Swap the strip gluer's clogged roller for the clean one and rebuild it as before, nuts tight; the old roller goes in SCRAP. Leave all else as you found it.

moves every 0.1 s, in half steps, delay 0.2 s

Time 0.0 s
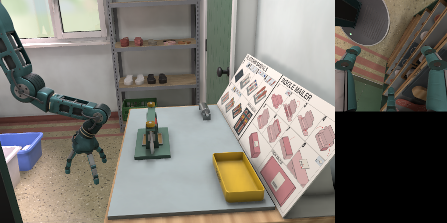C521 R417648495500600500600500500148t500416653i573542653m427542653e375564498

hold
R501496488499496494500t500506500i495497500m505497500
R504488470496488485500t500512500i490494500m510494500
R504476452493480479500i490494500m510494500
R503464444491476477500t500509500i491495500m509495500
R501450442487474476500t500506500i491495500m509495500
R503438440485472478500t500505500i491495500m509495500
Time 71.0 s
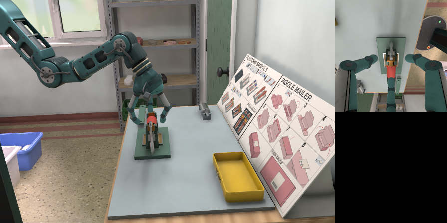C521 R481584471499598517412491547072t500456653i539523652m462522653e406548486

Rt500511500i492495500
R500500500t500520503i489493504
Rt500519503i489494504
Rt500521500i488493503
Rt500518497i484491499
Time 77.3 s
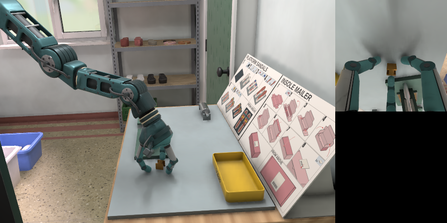C521 R487615446504599517426492567062t500461653i533519652m465520652e414537474

R498406518498506502500
R496400536496512501500
R494402552494518501500
R491414571492526501500
R490426583490530501500
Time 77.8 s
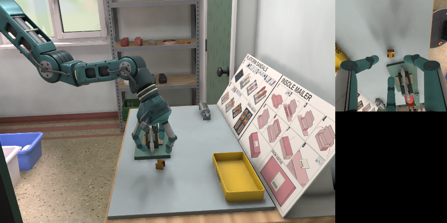C521 R487595450505599514429493571066t500459652i536521652m464521652e410542478

R488442593488534499500
R488456599488536499500
R490468599488536499500
R490478599488536497500
R488488599489536495500
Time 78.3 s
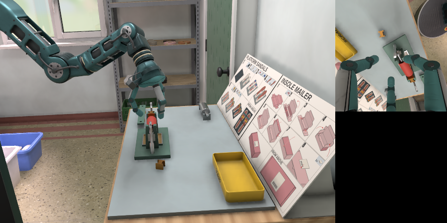C521 R484578471509600503451502587066t500459652i536521652m464521652e410546492

R488498599491536495500
R488508597491536495500
R488518593491534493500
R490532579491528493500
R493540558495520495500
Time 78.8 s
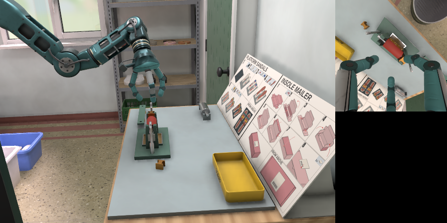C521 R481575496513599490483513598066t500459652i536521652m464521652e410545509

R496538530498512498500
R499528510
R500516500
hold
hold
